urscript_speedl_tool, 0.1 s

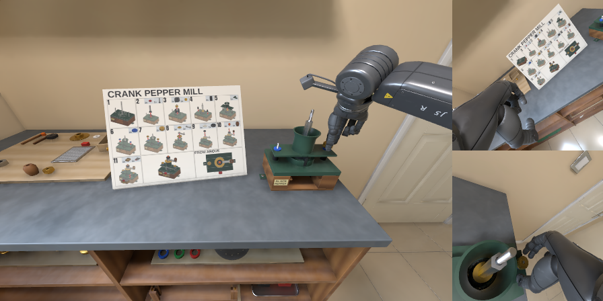R 308 231 428, 0 100 1, 61 0 79, 39, tips 15 19 124, 23 73 126, 6 72 126, -10 40 66, -21 39 60. L -315 63 127, 0 100 0, 1 0 -100, 18, tips 17 -24 106, 17 -70 108, 6 -44 74, -10 -40 66, -21 -39 59. Base. Head 0 17. Camera 365, 0 52 85, 100 0 0

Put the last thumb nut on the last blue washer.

speedl(in_tool([-0.138, 0.001, -0.049, 0.00, 0.00, 0.00]), a=5) # right
rq_move(159) # right
set_thumb([-0.004, 0.016, -0.003]) # right
set_index([0.000, -0.007, -0.012]) # right
set_middle([0.000, 0.000, 0.000]) # right
set_ring([0.000, 0.000, 0.000]) # right
set_little([0.000, 0.000, 0.000]) # right
speedl(in_tool([0.000, 0.004, -0.001, 0.00, 0.00, 0.00]), a=5) # left
rq_move(207) # left
set_thumb([0.000, 0.000, 0.000]) # left
set_index([0.000, 0.000, 0.000]) # left
set_middle([0.000, 0.000, 0.000]) # left
set_ring([0.000, 0.000, 0.000]) # left
set_little([0.000, 0.000, 0.000]) # left
set_base([0.000, 0.000, 0.00])
set_head([0.00, 0.00])
